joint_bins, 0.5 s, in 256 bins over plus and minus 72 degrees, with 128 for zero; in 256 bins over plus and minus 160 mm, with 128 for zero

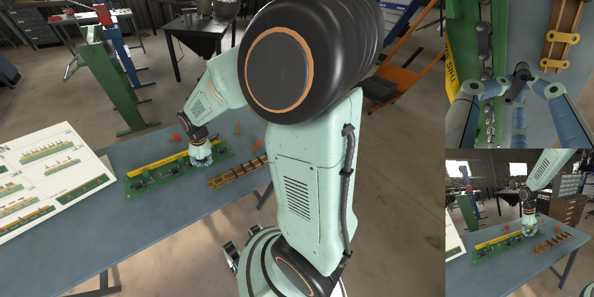R joints -12 14 117 -3 42 -141, 390 86 91, -2 -1 -100, -91 41 1, 0, tips 0 -14 145, 5 2 145, -5 2 145. Torso joints 261. Base. Head -28 52. Camera 40 175 643, 54 -29 -79, -47 -88 0

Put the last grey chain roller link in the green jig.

104 144 100 124 141 127 8 128 128 128 128 128 128 128 128 128 128 128 128 128 128 128
